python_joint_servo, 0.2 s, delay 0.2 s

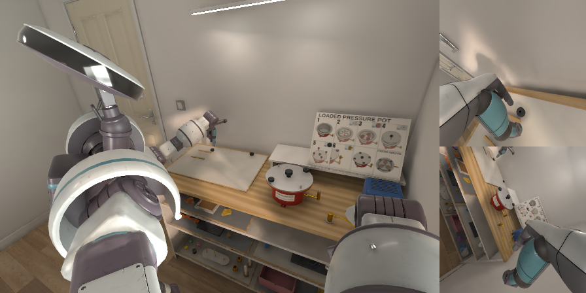R joints 46 103 -36 128 87 -34 -29, 545 -452 1138, 37 -27 -89, 58 81 -1, 34, tips 21 20 153, 21 96 155, 9 54 93. L joints 40 44 0 82 7 -95 65, 673 721 929, -1 -1 -100, -19 -98 1, 29, tips 21 -23 153, 22 -92 155, 8 -54 93. Torso joints 527. Base. Camera 76 -598 1640, 39 79 -46, 87 -49 -10
right.servo_j([0.799, 1.803, -0.635, 2.232, 1.512, -0.599, -0.499])
right.gripper.move(0.034)
right.move_thumb(0.021, 0.020, 0.153)
right.move_index(0.021, 0.096, 0.155)
right.move_middle(0.009, 0.054, 0.093)
left.servo_j([0.697, 0.766, 0.008, 1.430, 0.119, -1.666, 1.142])
left.gripper.move(0.029)
left.move_thumb(0.021, -0.023, 0.153)
left.move_index(0.022, -0.092, 0.155)
left.move_middle(0.008, -0.054, 0.093)
torso.move(0.527)
base.move(0.000, 0.000, 0.000)

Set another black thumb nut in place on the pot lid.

right.servo_j([0.799, 1.803, -0.635, 2.232, 1.511, -0.601, -0.498])
right.move_thumb(0.021, 0.021, 0.153)
right.move_middle(0.009, 0.055, 0.092)
left.servo_j([0.698, 0.770, 0.020, 1.393, 0.100, -1.657, 1.163])
left.move_index(0.021, -0.092, 0.155)
left.move_middle(0.008, -0.055, 0.092)
